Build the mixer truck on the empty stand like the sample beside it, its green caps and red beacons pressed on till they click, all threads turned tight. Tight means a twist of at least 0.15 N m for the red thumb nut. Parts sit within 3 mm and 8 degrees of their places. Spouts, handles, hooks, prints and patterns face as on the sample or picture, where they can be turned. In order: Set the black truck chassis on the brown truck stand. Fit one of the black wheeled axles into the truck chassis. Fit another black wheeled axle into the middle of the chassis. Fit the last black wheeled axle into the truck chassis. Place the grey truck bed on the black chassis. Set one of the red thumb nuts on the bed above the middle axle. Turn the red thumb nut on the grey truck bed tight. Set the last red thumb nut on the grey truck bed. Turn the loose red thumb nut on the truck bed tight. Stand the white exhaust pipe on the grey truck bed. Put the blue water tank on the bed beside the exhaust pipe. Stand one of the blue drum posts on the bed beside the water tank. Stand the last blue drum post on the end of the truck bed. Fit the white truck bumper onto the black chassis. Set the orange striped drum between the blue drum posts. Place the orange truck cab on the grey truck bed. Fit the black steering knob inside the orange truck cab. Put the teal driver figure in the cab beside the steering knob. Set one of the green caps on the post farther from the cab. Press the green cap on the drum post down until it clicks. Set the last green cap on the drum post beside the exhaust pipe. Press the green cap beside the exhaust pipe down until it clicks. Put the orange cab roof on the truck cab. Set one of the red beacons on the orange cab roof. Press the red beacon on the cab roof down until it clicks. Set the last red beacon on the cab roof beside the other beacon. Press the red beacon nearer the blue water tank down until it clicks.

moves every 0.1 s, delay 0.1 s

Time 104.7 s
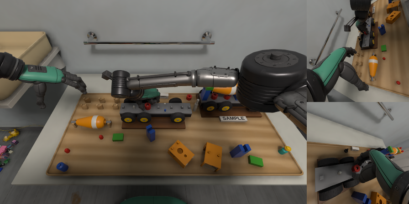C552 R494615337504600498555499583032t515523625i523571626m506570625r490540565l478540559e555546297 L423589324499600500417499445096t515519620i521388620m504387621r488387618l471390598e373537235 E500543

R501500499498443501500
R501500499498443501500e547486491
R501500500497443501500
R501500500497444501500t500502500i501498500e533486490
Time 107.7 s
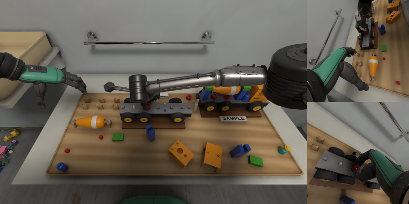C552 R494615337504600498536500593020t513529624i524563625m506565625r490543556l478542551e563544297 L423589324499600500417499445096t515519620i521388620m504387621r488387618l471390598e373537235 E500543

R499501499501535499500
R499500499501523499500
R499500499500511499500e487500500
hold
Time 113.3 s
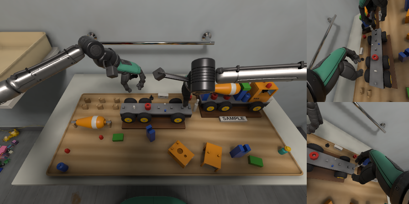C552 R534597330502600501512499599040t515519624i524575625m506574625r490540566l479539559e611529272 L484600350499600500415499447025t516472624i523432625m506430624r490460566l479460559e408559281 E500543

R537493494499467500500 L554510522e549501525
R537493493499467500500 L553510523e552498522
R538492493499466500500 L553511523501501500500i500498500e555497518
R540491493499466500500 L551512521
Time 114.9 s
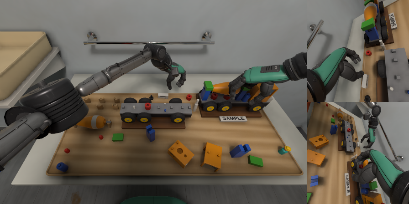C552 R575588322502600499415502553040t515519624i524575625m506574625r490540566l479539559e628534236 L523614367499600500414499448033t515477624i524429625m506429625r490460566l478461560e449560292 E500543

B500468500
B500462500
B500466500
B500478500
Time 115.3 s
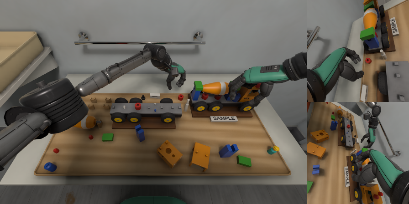C552 R574589322501600499415501553040t515519624i524575625m506574625r490540566l479539559e627534236 L523614367499600500414499449033t515477624i524429625m506429625r490460566l478461560e447560292 E500543

hold
hold
hold
hold
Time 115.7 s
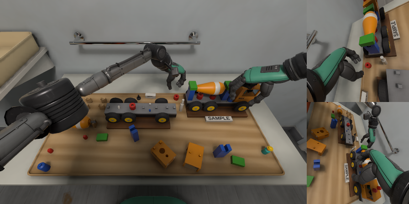C552 R575588322502600499415502553040t515519624i524575625m506574625r490540566l479539559e630534236 L523614367499600500414499448033t515477624i524429625m506429625r490460566l478461560e450559292 E500543

hold
hold
hold
hold
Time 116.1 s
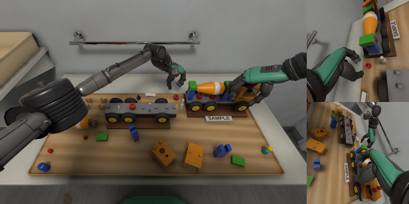C552 R574588322501600499415501553040t515519624i524575625m506574625r490540566l479539559e628534236 L523614367499600500414499449033t515477624i524429625m506429625r490460566l478461560e448560292 E500543

R499499500
hold
R500500499t500498500i500502500m500503500 L501501500
R497504492500497500500t500493500i500506500m500507500 L505507500
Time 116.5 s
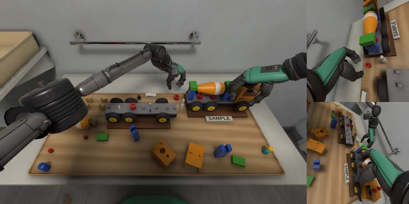C552 R575588322502600499415502553040t515519624i524575625m506574625r490540566l479539559e628534236 L523614367499600500414499448033t515477624i524429625m506429625r490460566l478461560e449560292 E500543

R494510484500493500500i500506500 L510514499
R489518471500485500500 L513517499
R486524462500477500500 L511517499e515498499
R483528455499471501500 L507511500
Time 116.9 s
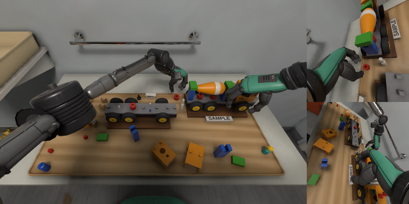C552 R571593314502600500408502540053t515513624i524581625m506581626r490540566l479539559e629535233 L527619367499600499414499448033t515477624i524429625m506429625r490460566l478461560e453561292 E500543

R483530455499469501500
R484529458499472501500
R486528464499477500500
R491525476499484500500
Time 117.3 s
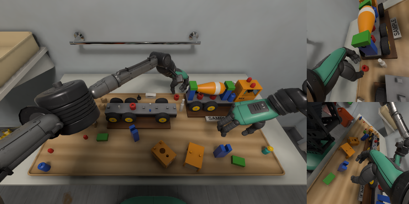C552 R565606295501600500400501498054t515512624i524581625m506581626r490540566l479539559e629536231 L528621367499600500414499448033t515477624i524429625m506429625r490460566l478461560e456560292 E500543

R495520487499491500500
R498512496
hold
R500500500
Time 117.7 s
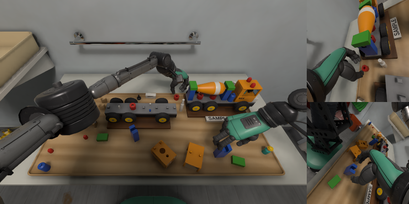C552 R563612292501600499401500490054t515512624i524581625m506581626r490540566l479539559e629537232 L528621367499600500414499448033t515477624i524429625m506429625r490460566l478461560e456560292 E500543

hold
hold
L500508500500501500500
L500516500e507501499
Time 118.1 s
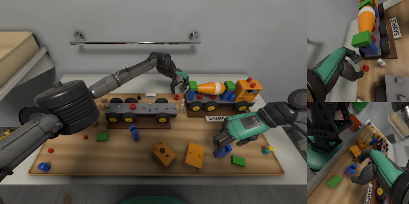C552 R563612292501600499401500490054t515512624i524581625m506581626r490540566l479539559e629537232 L528622367499600500414499449033t515477624i524429625m506429625r490460566l478461560e456560291 E500543

L500522500500501499500e509501498
L500521501501501499500t500497500i500502500m500502500e511501497
L500517500t500491500i500508500m500508500
L500512499t500496500i500504500m500503500
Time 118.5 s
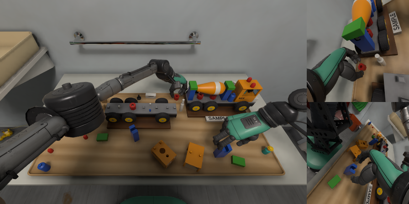C552 R563612292501600499401500490054t515512624i524581625m506581626r490540566l479539559e629537232 L528630367500600500413500450028t515474624i524431625m506432625r490460566l478461560e461561290 E500543

L499507499t501495499m500502499r500500499l500499499
Lt501491498i499504499m500503499r500500497l501499497
Lt501488497i499506498m500505498
Lr500500497
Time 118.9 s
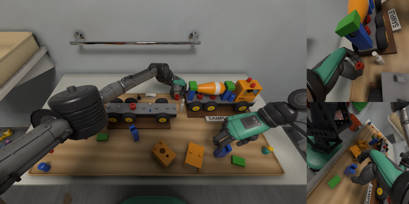C552 R563612292501600499401500490054t515512624i524581625m506581626r490540566l479539559e629537232 L528632367500600500413500450020t515470624i524434625m506435624r490460564l479460557e461561290 E500543

Lt501490497i499507498m500505498r500500497l501500498
Lm500504499l500500498
Lr500500497l500500498
Lr500500497l500500498
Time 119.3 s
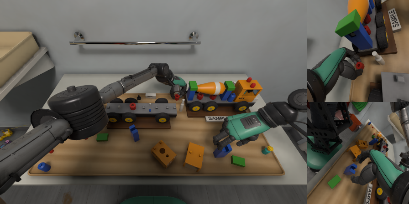C552 R563612292501600499401500490054t515512624i524581625m506581626r490540566l479539559e629537232 L528632367500600500413500450020t515469624i524434625m506435624r490460561l479460555e461561290 E500543

hold
L500494501r500499497l500499498
L500484501
L498469500500495500500
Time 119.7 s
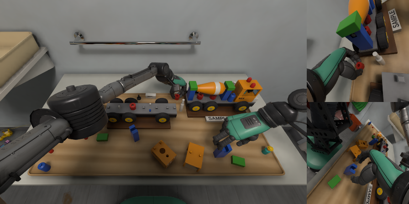C552 R563612292501600499401500490054t515512624i524581625m506581626r490540566l479539559e629537232 L528631368500600501413500450020t515469623i524434625m506435624r490459558l479460553e461561290 E500543

L494457497500486501500r499499499l500499499
L486454494499476501500e452474513
L477460490499469500500e451472509
L470472486499465500500r500499499l500499499
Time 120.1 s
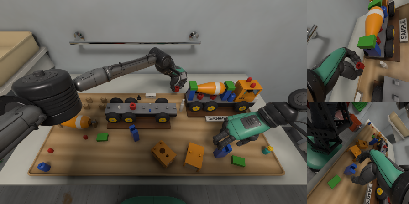C552 R563612292500600499401500490054t515512624i524581625m506581626r490540566l479539559e629537232 L523613366499600500431500428020t515469623i524434625m506435624r490458557l478459552e442552295 E500543

L467480484499464500500
L466488484499464500500
L466493485499464500500
L467496486499464500500
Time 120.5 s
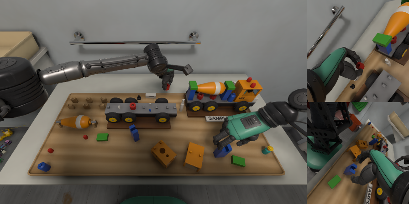C552 R563612292500600499401500490054t515512624i524581625m506581626r490540566l479539559e629537232 L509607359500600500474500404020t515469623i524434625m506435624r490458556l478458551e429548294 E500543

L468497486499464500500e489498497
L468497486499464500500e492498498
L468497486499465500500e494500498
L467498485499465501500e497503499
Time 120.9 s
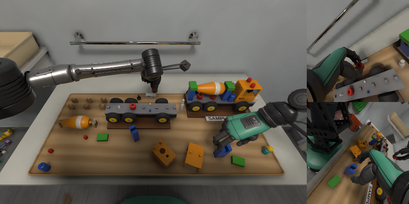C552 R563612292501600499401500490054t515512624i524581625m506581626r490540566l479539559e629537233 L498606354501600500517500401020t515469623i524434625m506435624r490458556l478458551e425547293 E500543

L467497485499464501500e497503499
L466498485499464500500e497504498
L465498485499464500500e496505497
L464498484499464500500e494506496
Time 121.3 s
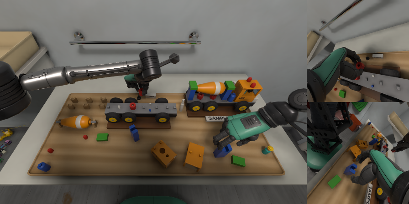C552 R563612292501600499401500490054t515512624i524581625m506581626r490540566l479539559e629537232 L482604348502600501566500425020t515469623i524434625m506435624r490458556l478458551e422549291 E500543

L462500482498464500500e491502497
L461502482498466500500e487493497
L461507482498469501500e486488497
L470512486498476501500e490489498
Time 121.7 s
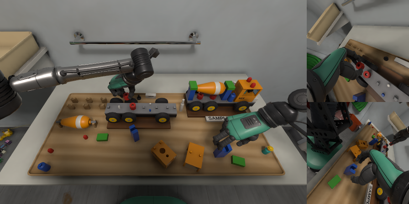C552 R563612292501600499401500490054t515512624i524581625m506581626r490540566l479539559e629537232 L467605340502600502593499463020t515469623i524434625m506435624r490458556l478458551e416547290 E500543

L483517492498485500500e497496500
L495515497499493500500e501501500
L500508499
hold
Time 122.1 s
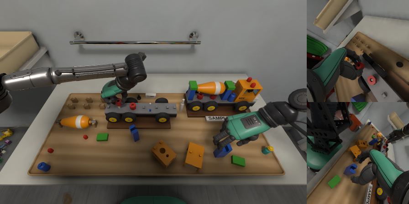C552 R563612292501600499401500490054t515512624i524581625m506581626r490540566l479539559e629537232 L463610338501600501597499476020t515469623i524434625m506435624r490458556l478458551e416546290 E500543

L500501499
hold
Lm500505498r500499500
hold
L500500500
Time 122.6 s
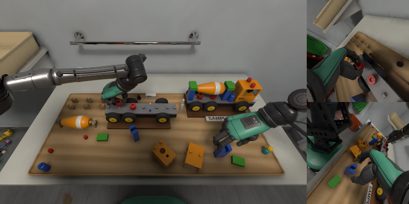C552 R563612292501600499401500490054t515512624i524581625m506581626r490540566l479539559e629537233 L463611338501600501597499476020t515469623i524434625m506436624r490457556l478458551e416547290 E500543

L499502500499500501500
L498505500499500502500
L498506499
L499506500
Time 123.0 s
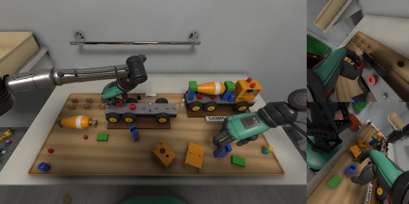C552 R563612292501600499401500490054t515512624i524581625m506581626r490540566l479539559e629537233 L462612338500600500597500476020t515469624i524434625m506436624r490457556l478458551e416547290 E500543

L499505500
L500505500
L500505500
L500500500
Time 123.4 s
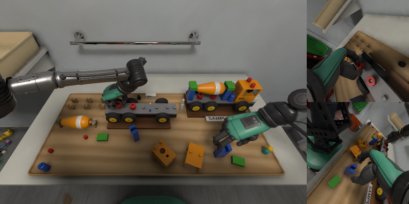C552 R563612292501600499401500490054t515512624i524581625m506581626r490540566l479539559e629537233 L462614338499600500597500476019t515469623i524434625m506436624r490457556l478458551e417548290 E500543

hold
hold
hold
hold
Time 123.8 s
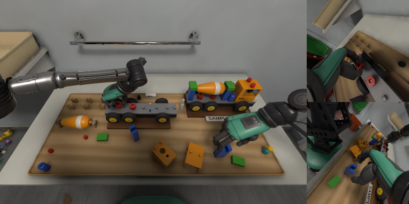C552 R563612292501600499401500490054t515512624i524581625m506581626r490540566l479539559e629537233 L462614338500600500597500476019t515469623i524434625m506436624r490457556l478458551e417548290 E500543

hold
L501500500500502500500
L501500500500513500500t501491498i500505499m500504499
L500500500500527500500t501492498
L500500500500542500500t501493499
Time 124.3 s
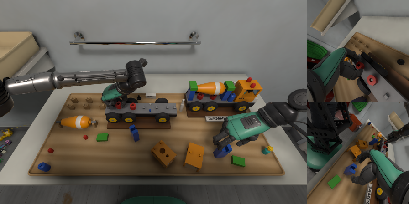C552 R563612292501600499401500490054t515512624i524581625m506581626r490540566l479539559e629537233 L462614338499600500591501460020t515469623i524434625m506436624r490457556l478458551e413547289 E500543

L500500500499551500500i499505499m500504499e465484483
L500500500499556500500t501494499i499504499
L500500500499558499500t502495499m500503499e460485472
L501500500499558499500t502496499i500503500m500502499l501501500
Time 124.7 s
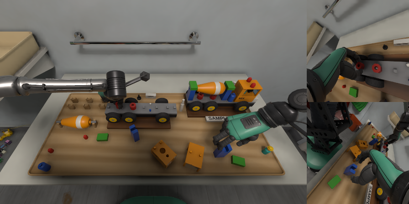C552 R563612292501600499401500490054t515512624i524581625m506581626r490540566l479539559e629537232 L461614338499600499540500408020t514470624i524434625m506436625r490457556l478458551e399541280 E500543

L501500500499557499500t502495499l501501501e467488470
L501501499500554499500t501494498
L501501499499551499500t501493498i499504499m500503499e484485483
L501501499499546499500
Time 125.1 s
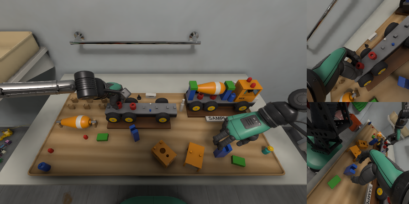C552 R563612292501600499401500490054t515512624i524581625m506581626r490540566l479539559e629537232 L461614338498600499474499403020t515470624i524434626m506436624r490457556l478459552e390538271 E500543

L501500500499539499500l500500499
L501500499500535499500
L501500499500534499500
L501500499500534499500
